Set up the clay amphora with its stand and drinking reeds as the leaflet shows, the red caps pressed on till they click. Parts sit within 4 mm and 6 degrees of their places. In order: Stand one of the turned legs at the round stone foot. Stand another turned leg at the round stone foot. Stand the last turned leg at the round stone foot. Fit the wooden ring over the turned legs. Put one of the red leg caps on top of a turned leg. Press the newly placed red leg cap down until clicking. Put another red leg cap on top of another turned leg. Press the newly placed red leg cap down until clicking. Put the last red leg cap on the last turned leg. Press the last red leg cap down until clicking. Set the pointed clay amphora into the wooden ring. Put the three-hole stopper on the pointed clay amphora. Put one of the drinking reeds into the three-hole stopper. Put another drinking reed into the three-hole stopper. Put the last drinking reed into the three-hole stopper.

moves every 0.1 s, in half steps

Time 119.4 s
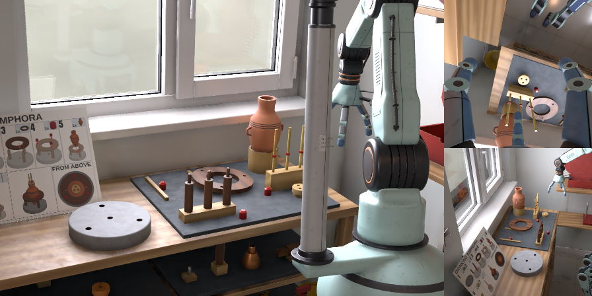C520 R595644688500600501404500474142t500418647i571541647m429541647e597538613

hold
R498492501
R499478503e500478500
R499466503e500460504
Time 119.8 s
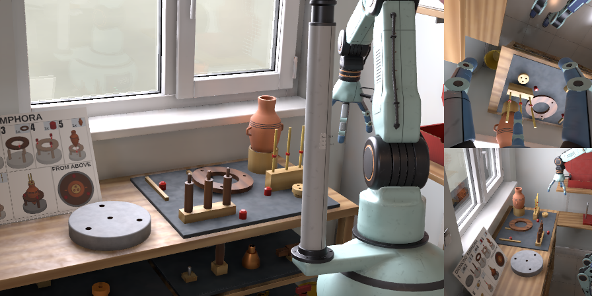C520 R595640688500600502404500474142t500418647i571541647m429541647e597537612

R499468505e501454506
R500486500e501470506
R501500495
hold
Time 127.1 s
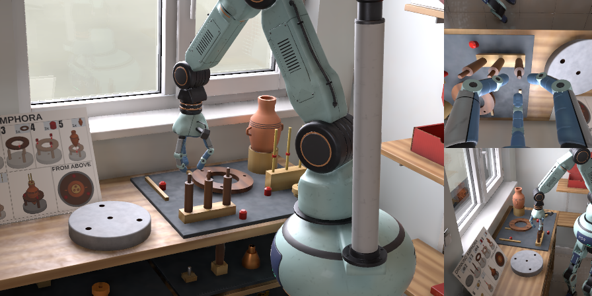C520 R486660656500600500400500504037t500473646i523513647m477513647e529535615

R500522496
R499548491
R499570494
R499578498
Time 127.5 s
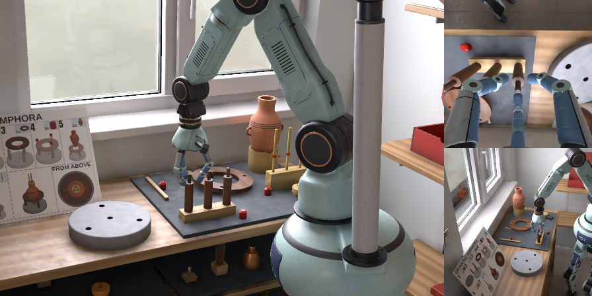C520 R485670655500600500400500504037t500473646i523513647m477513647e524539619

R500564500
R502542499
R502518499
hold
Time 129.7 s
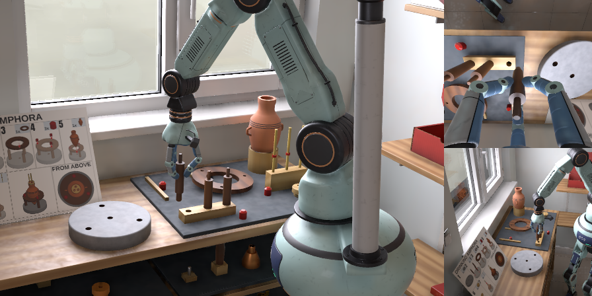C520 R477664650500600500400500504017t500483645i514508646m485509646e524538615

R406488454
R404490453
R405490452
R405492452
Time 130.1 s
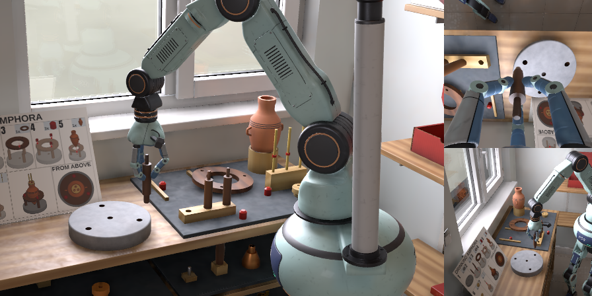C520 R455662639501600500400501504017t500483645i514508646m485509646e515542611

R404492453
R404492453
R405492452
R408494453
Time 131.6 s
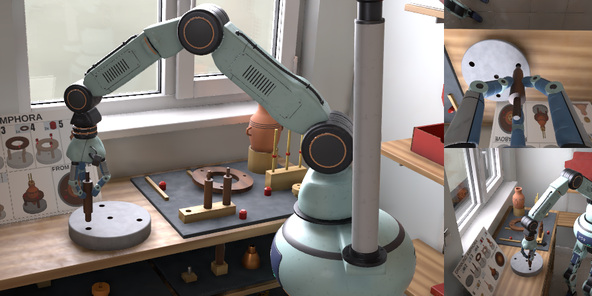C520 R422668623500600499400500504017t500483645i514508646m485508646e494560605

R500512500
R499522498501500497500
R499522498
R499518498
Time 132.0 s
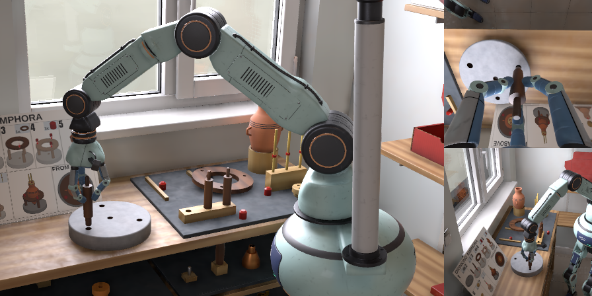C520 R422671622501600500400501504017t500483645i514508646m485508646e492562606

R500516500
R500518500
R500520500
R500524500
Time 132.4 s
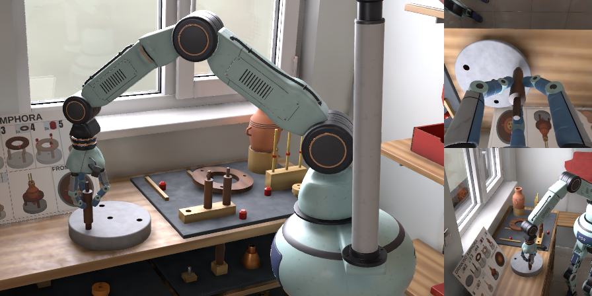C520 R422676622501600500400501504017t500483645i514508646m485508646e491564606

R500524500
R500522500
R500512500
R500504500
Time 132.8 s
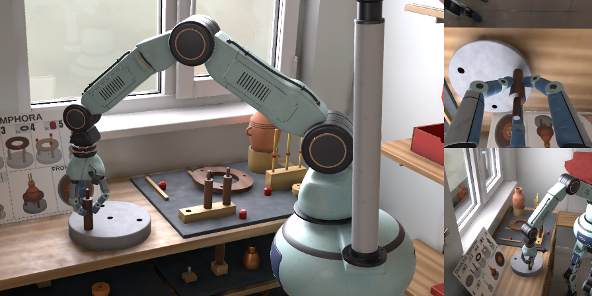C520 R422680622501600500400501504017t500483645i514508646m485508646e489567606

Ri477485484
hold
Rt500515492i482488489m518488489
Rt500505498i494496497m506496497
Rt500499500i501501500m499501500
Rt500497500i503502500m497502500
Rt500495500i504502500m496502500
Rt500492500i508505500m493504500
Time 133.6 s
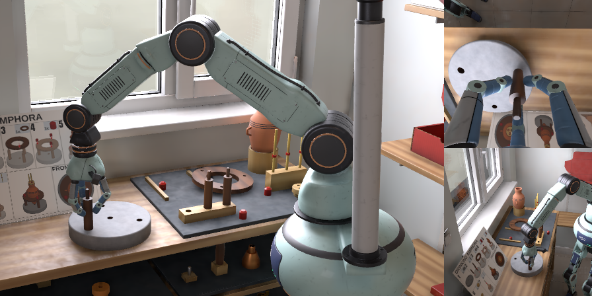C520 R422680622501600500400501504024t500479646i517510646m482510646e489567606

Ri507504500
hold
Rt500499501
hold
hold
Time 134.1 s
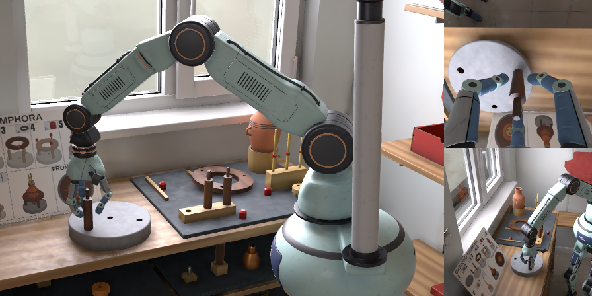C520 R422680622501600500400501504038t500473647i524514646m477513646e489567606

R500476500i500500501
R500448500
R500422500
R507408503
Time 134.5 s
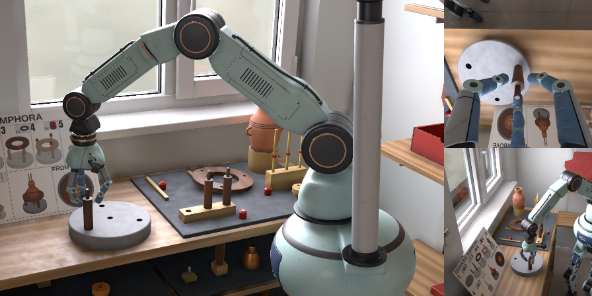C520 R422670622501600500400501504038t500473647i524514647m476513646e493562605

R531418516
R561440531
R582466542
R591484545
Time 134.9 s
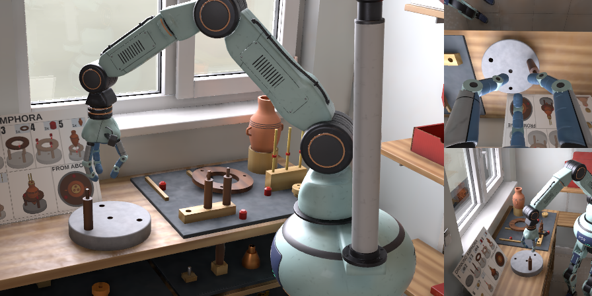C520 R434656629500600500400500504038t500473647i524514647m476513646e504549606

R592492547
R595492548
R595492548
R594492546
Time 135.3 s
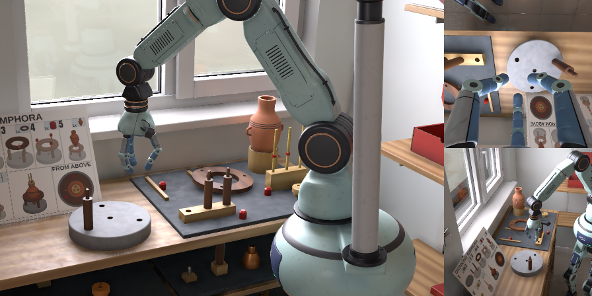C520 R452655638500600500400500504038t500473647i524514647m476513646e517540609

R595492548
R597492549
R595492548500500500500
R594492546
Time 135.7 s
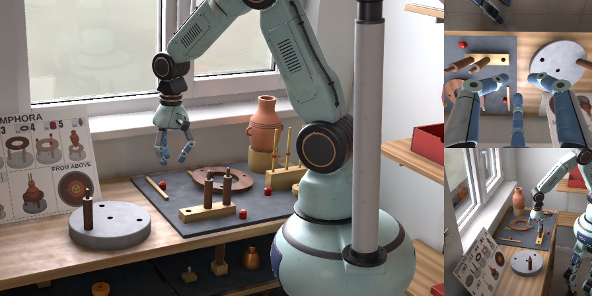C520 R476653650500600500400500504038t500473647i524514647m476513646e528534610

R595492548
R591496545
R577518538
R558542530
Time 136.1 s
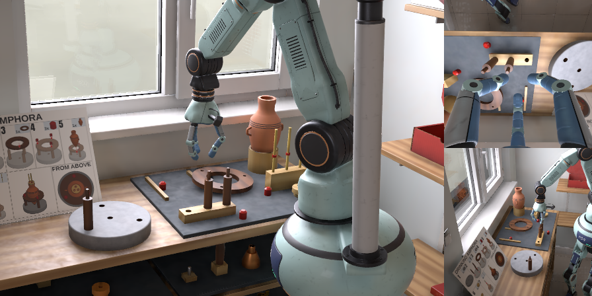C520 R495653660500600500400500504038t500473647i524514647m476513646e536532612

R529544517
R509536506
R502520499
R499506498
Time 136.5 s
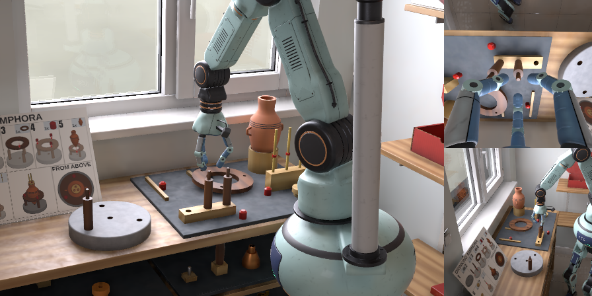C520 R499661662500600500400500504038t500473647i524514647m476513646e534534617

hold
hold
hold
R500522500
R500548500
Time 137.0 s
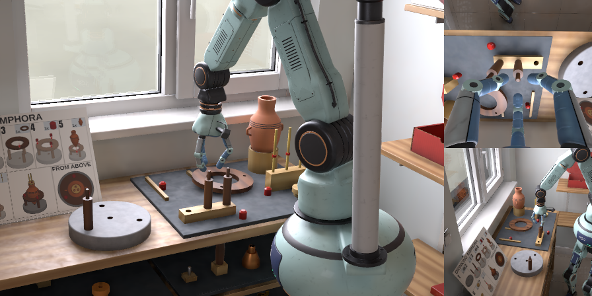C520 R499663662501600500400501504038t500473647i524514647m476513646e533535618

R500568500
R500574500501502502500
R500562500
R500538500
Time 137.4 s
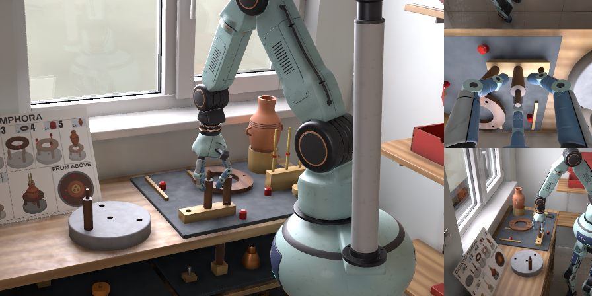C520 R499678662500600500400500505038t500473647i524514647m476513646e526541626

R500518500
hold
hold
Rt500506500i494496500m504498501
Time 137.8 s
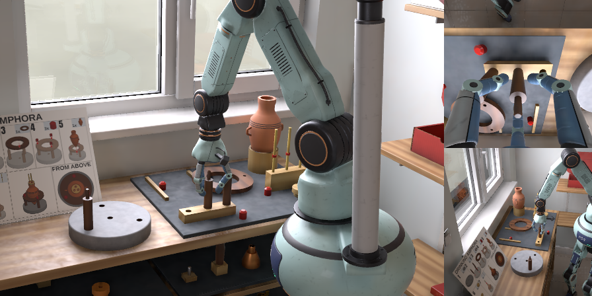C520 R499680662500600500400500505038t500473647i524514647m476513646e524543627

Rt500513500i489493500m510495501
Rt500512500i489493500m510494501
Rt500503499i495498498m504498498
Rt500509495i487493493m513493493
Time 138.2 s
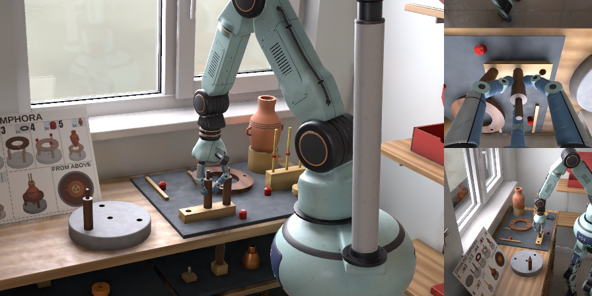C520 R499680662500600500400500505021t500482647i516509647m483510647e524542627

Rt500517491i478488486m521488487
Rt500521489i474486483m525486484
Ri474485482m526485483
hold
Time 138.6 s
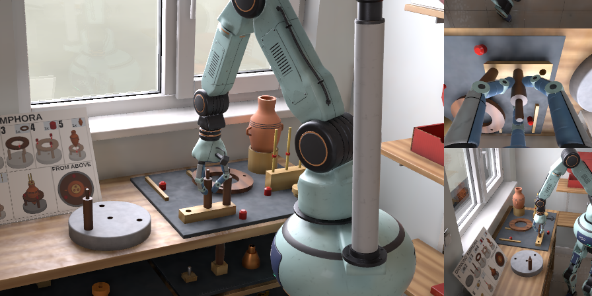C520 R499680662500600500400500505017t500485646i515508646m484509646e524543627

hold
R500480500
R500458500
R495442499
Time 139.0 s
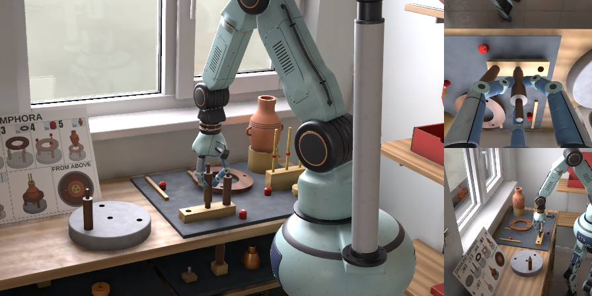C520 R499674662500600500400500505017t500485646i515508646m484509646e527540624

R481436500
R450448498
R418466496
R402482496
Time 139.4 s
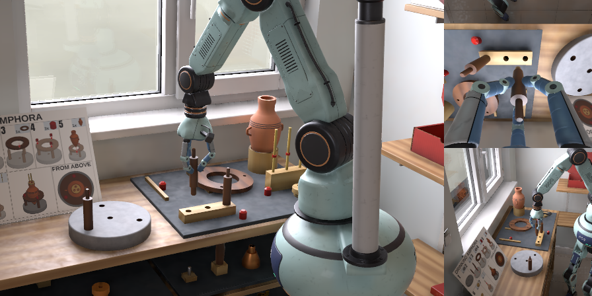C520 R486664661500600501400500505017t500485646i515508646m484509646e528537619

R399490496498500501500
R401490495
R401490495
R401492495
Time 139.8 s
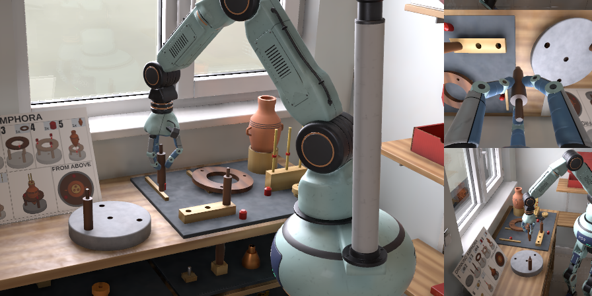C520 R464662660500600500400500505017t500485646i515508646m485509646e518543619

R401492495
R401492495
R401492495498500501500
R398492494
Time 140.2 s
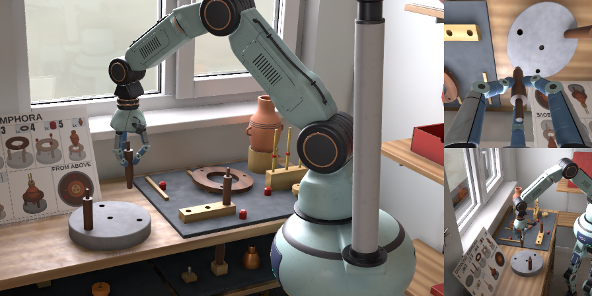C520 R441659658501600499400501505017t500485646i515508646m485509646e507552621

R404496495
R420516495
R440536497
R468540498
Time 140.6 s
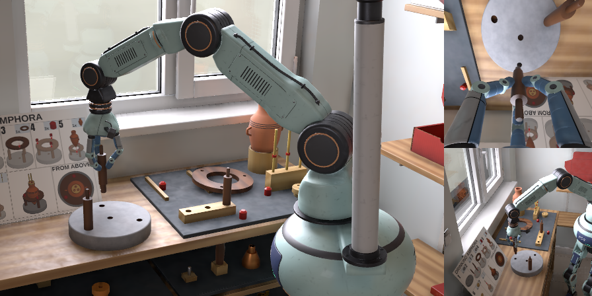C520 R425664657501600499400501505017t500485646i515508646m485509646e496565622

R491532501
R500516500
R502506499
hold
